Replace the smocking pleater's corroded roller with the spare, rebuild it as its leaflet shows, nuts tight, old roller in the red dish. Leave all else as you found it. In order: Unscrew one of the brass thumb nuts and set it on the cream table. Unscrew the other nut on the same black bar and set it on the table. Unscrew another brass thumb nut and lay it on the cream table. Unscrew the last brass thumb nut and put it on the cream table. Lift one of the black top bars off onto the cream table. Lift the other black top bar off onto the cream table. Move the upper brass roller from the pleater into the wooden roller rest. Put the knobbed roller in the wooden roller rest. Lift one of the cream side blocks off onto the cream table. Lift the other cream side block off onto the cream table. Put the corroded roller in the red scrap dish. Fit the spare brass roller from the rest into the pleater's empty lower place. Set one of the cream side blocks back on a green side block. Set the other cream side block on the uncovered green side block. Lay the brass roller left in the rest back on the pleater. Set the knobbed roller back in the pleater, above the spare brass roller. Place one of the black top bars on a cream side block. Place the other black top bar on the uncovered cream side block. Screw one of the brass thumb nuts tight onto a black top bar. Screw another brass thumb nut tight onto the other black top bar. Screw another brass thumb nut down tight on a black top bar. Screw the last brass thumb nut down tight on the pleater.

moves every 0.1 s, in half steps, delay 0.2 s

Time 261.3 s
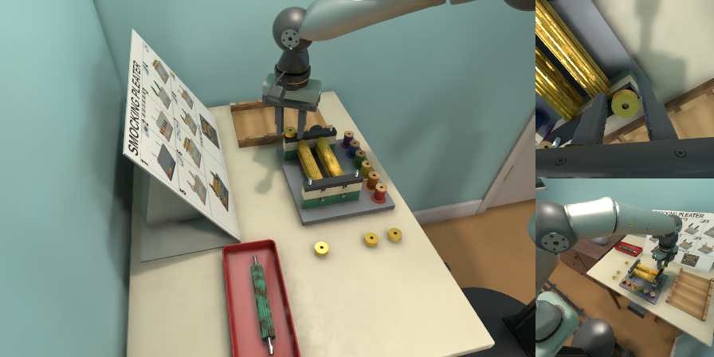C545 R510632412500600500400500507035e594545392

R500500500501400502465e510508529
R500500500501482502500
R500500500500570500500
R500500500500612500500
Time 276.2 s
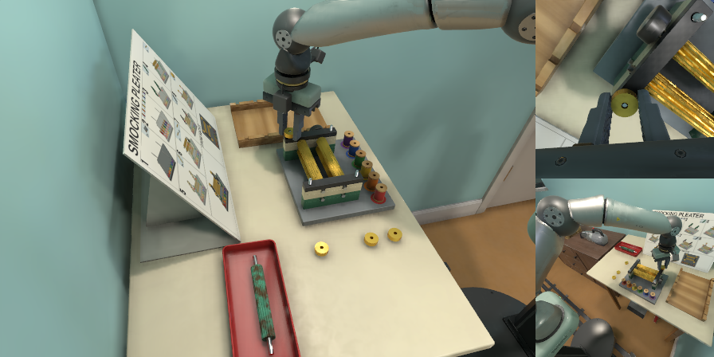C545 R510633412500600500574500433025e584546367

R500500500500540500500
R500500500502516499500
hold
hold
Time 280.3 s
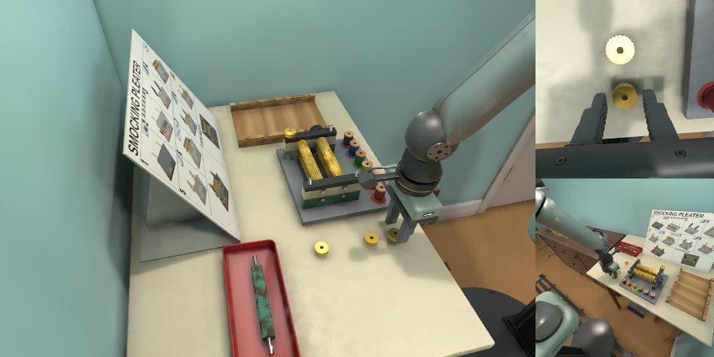C545 R560652358500600500478500598035e612520357

R500504500
hold
R500500500501500502469
hold
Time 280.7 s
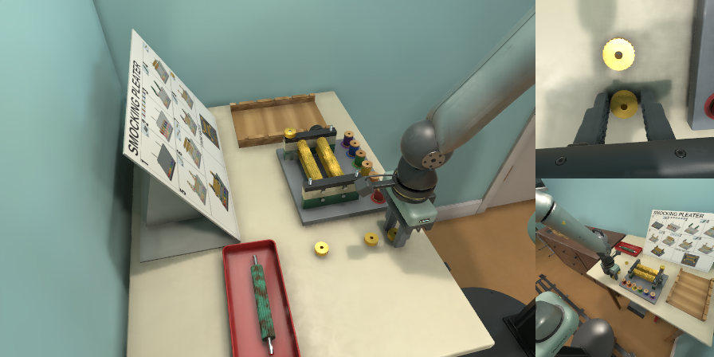C545 R560654358500600500478500598031e611520357

hold
hold
hold
hold
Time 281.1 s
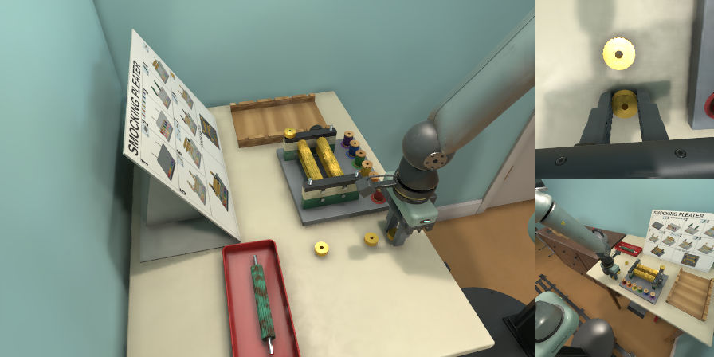C545 R560654358500600500478500598024e611520357

R500478500
R500456500500494500500
R499448503500464500500
R494450506501430497500
R489450513501412497500
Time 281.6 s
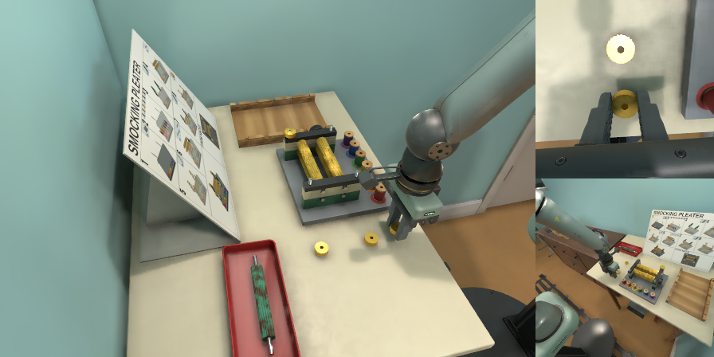C545 R560646359499600500467500594024e617517358

R485450518500406500500
R483450522498402501500
R481450523500402500500
R479452527500402500500
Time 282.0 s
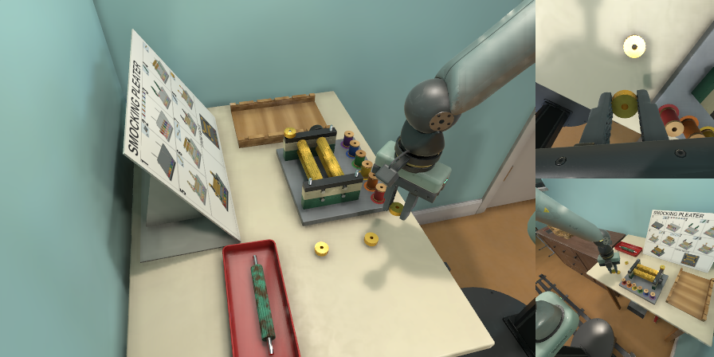C545 R557635362500600500414500550024e623515362

R479458527500402500500
R476464530500402500500
R475468531500402500500
R472474535500402500500
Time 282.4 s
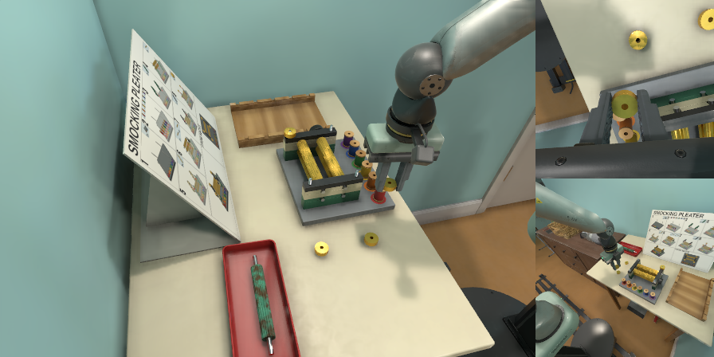C545 R552625368500600500402500478024e626514367

R470478539500404500500
R470482539500412500500
R474488534500424500500
R480494526500444500500
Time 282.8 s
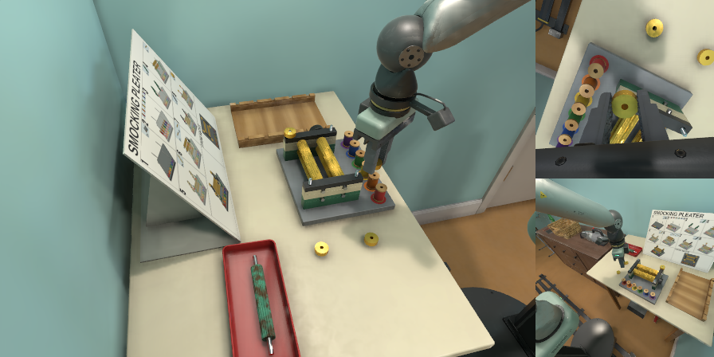C545 R545620377500600500446500416024e624516373

R487498517500464500500
R493498509500478500500
R496498505500488500500
hold
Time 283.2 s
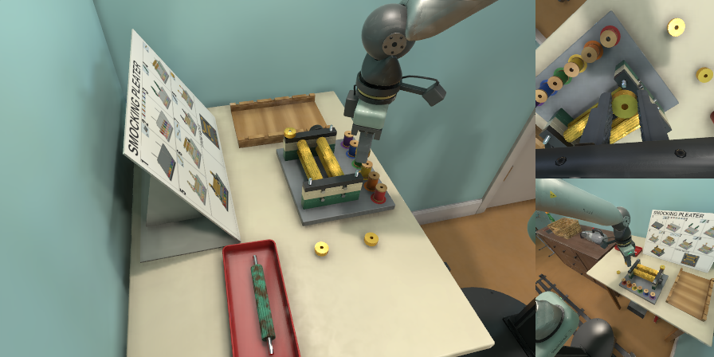C545 R542619381500600500469500405024e622518376

hold
hold
R500514500
R500530500
R500536500
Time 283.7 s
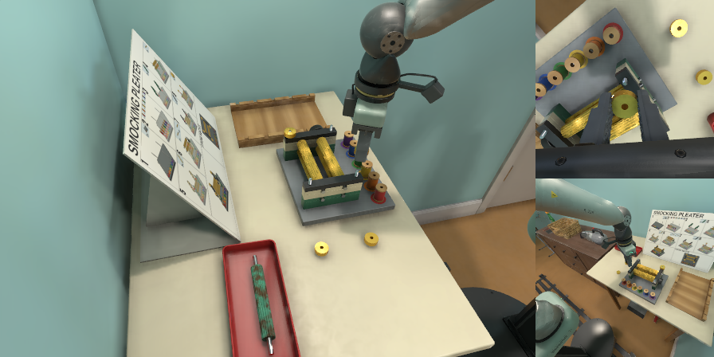C545 R542620381500600500470500404024e621518377

R500534500
R502528499
R502520499
R500514500
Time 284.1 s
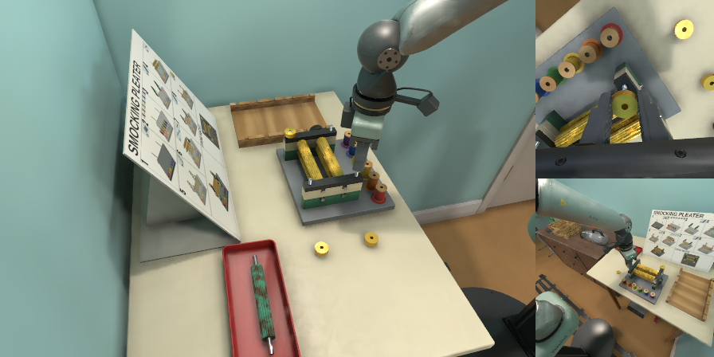C545 R542627381501600500470500404024e618520379

R498516501
R500516500
R502512499
R500506500
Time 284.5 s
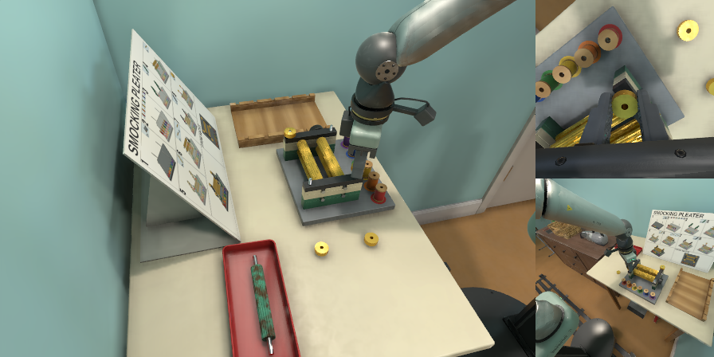C545 R542631381501600500470500405024e616521379

R500502500
R500502500
hold
R500502500500508500500
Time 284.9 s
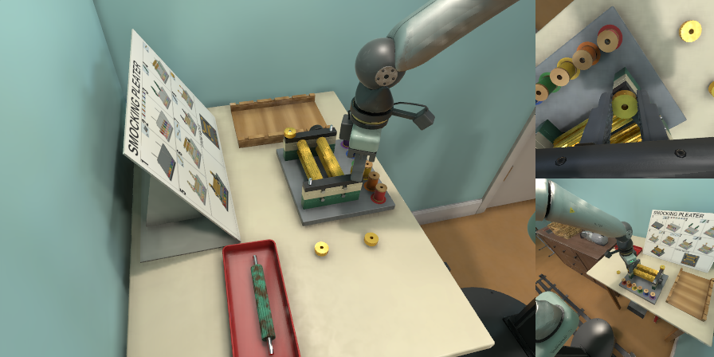C545 R542632381500600500470500405023e616521379

R500502500500548500500
R500502500501594502500
R500502500501614502500
R500502500500618500500
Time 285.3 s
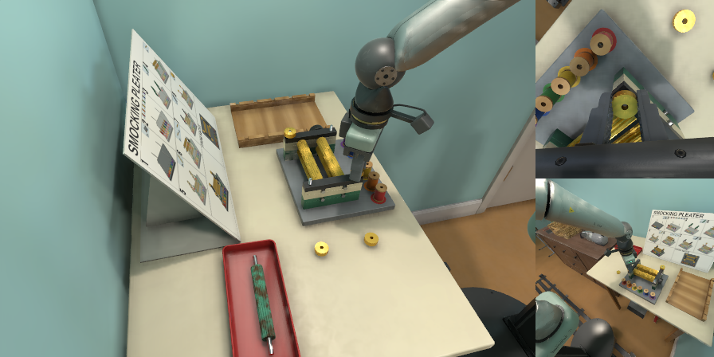C545 R542632381500600500430500429023e616521377

R500502500500618500500
R500502500500620500500
R500502500500620500500
R500502500500618500500
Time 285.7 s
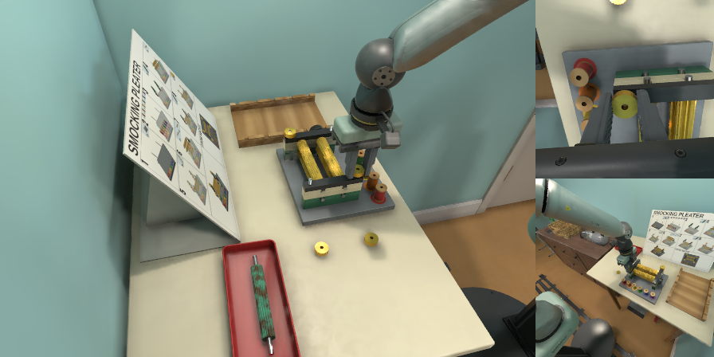C545 R542632381500600500401500511023e614520371

R500502500500618500500
R500502500500618500500
R500502500500618500500
R501502502500618500500
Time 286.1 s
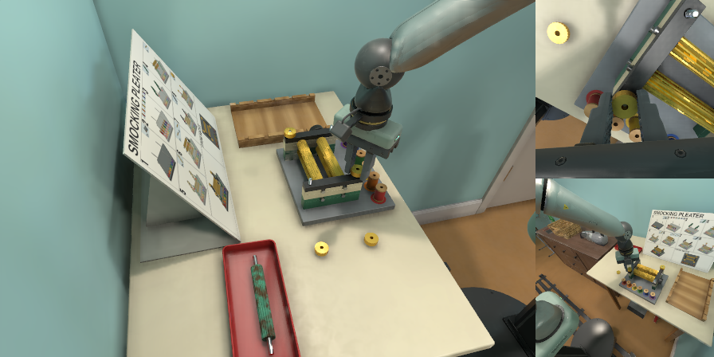C545 R542632381500600500437500578023e613520365

R501502502500618500500
R501502502500618500500
R501502502500618500500
R501502502500618500500
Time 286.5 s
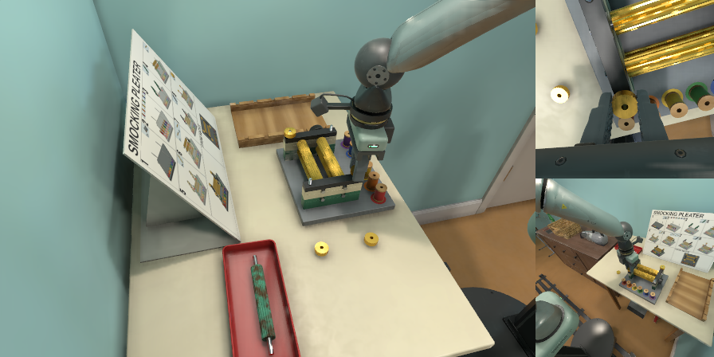C545 R542632381500600500522500598023e612520360

R501502502500618500500
R502502499500618500500
R502502499500618500500
R502502499500618500500
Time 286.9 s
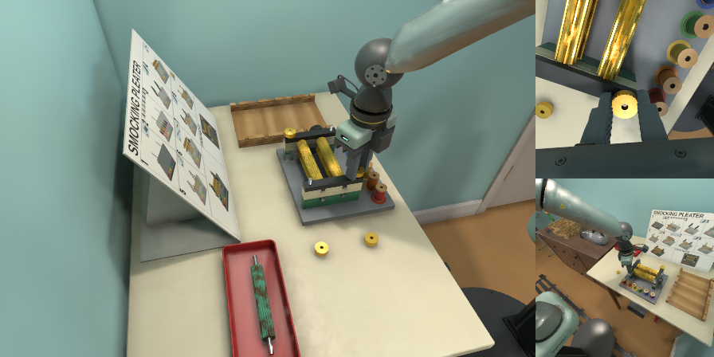C545 R542632381500600500594500534023e610521354

R502502499500618500500
R502502499500618500500
R502502499500618500500
R502502499500618500500
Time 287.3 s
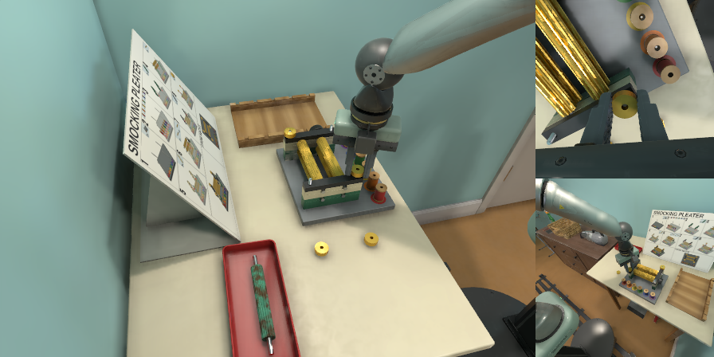C545 R542632381500600500590500457023e609522347

R502502499500618500500
R500502500500608500500
R500502500500568500500
R500502500500524500500
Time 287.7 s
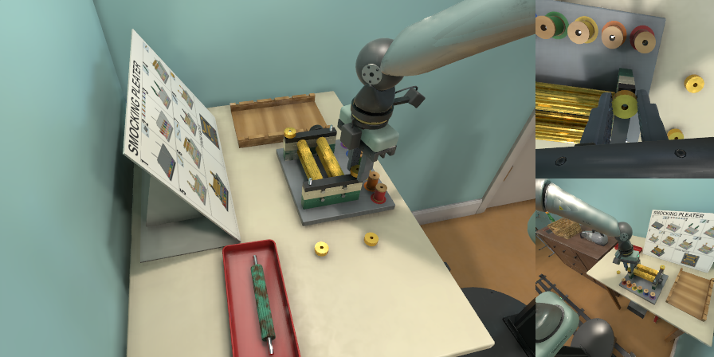C545 R542632381500600500519500402023e606525339

hold
hold
R500500500500450500512
R500500500500400500500
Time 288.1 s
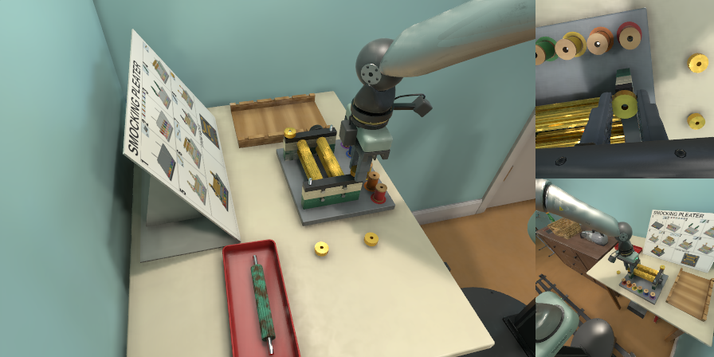C545 R542632381500600500515500401023e606525338

R498498501500382500500
R497498499500382500500
R500500500500382500500
R500500500500382500500
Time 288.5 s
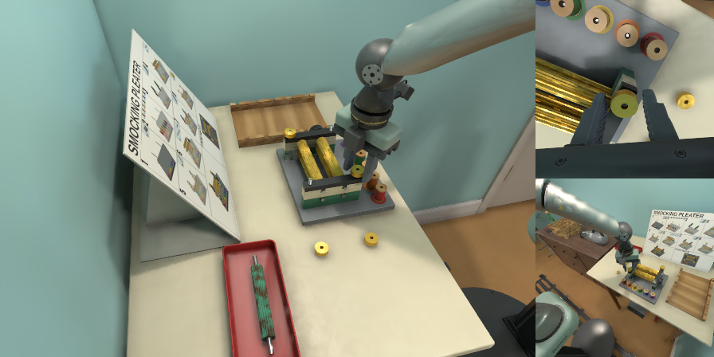C545 R542632381500600500582500443035e608523346

R500500500500382500500
R500500500500382500500
R500498500500382500500
R500500500499382498500
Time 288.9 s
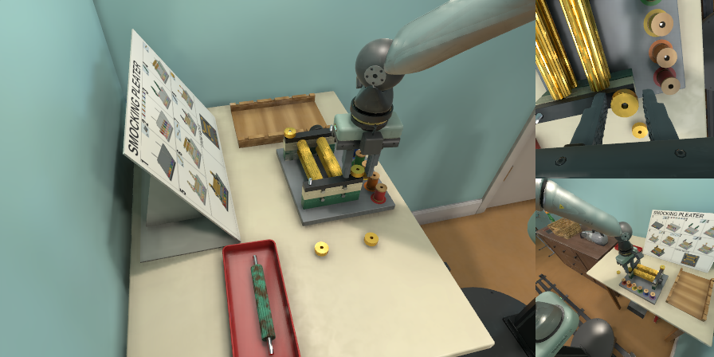C545 R542632381500600500592500540035e610521353

R500500500499382498500
R500500500500382500500
R500500500500382500500
R500500500500384500500
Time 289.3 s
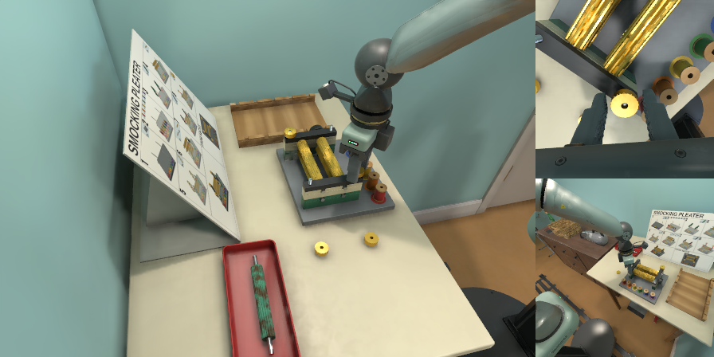C545 R542632381500600500526500597035e612520359

R500500500500384500500
R500500500500382500500
R500500500500382500500
R500500500500382500500
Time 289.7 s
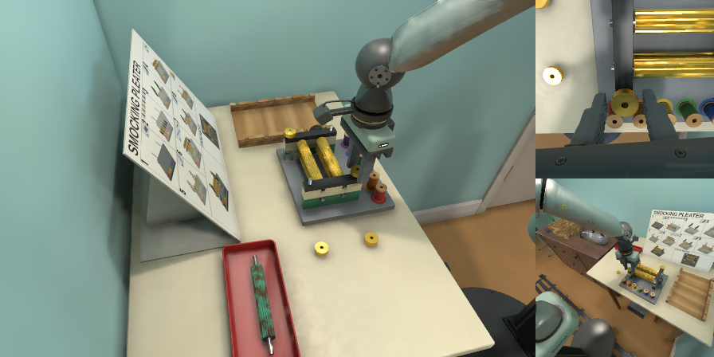C545 R542632381500600500441500581035e613520364

R500500500500382500500
R500502500500382500500
R500500500500382500500
R500500500500382500500
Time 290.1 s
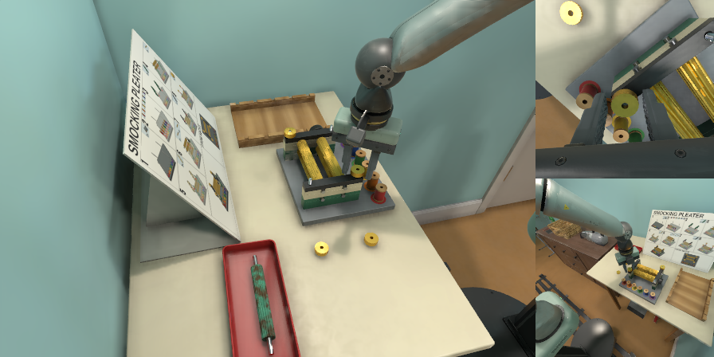C545 R542632381500600500401500515035e614520370

R500500500500384500500
R500500500500400500465
R500500500500482500500
R500500500500570500500
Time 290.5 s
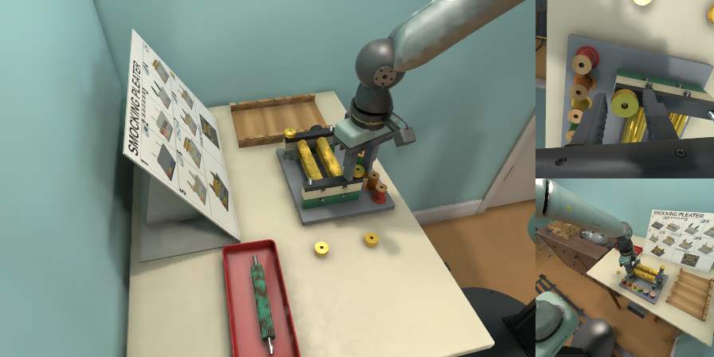C545 R542632381500600500424500435025e615521376

R500500500500610500500
R500500500500618500500
R500500500500618500500
R500500500500618500500
